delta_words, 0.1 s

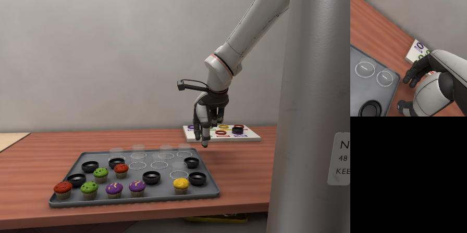R 99 261 802, 1 100 4, -8 -4 100, 44, tips 21 34 176, 33 99 178, 9 99 178, -14 57 94, -31 56 85. Base. Camera 1143, 0 22 97, 100 0 0

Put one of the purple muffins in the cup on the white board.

R left 35 up 2 near 42 tipnear 1 open 1t500500500i500500500m500500500r500500500l501500500 B500500500
